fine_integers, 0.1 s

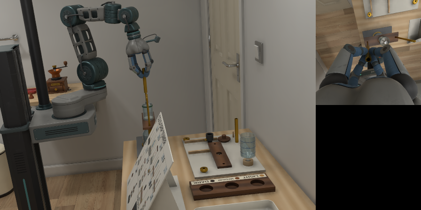R 410 -48 338, 14 -7 -99, -88 -47 -10, 9, tips 0 -15 156, 14 0 157, 0 13 157, -14 0 157. Base. Camera 177 -1686 692, 16 94 -29, 98 -20 -8
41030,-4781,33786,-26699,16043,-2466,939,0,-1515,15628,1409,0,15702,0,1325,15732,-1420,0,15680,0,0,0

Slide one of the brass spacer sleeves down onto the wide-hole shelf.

41032,-4771,30980,-26709,16045,-2497,0,0,-950,15355,239,0,15107,0,197,15168,-396,0,15141,3,0,4
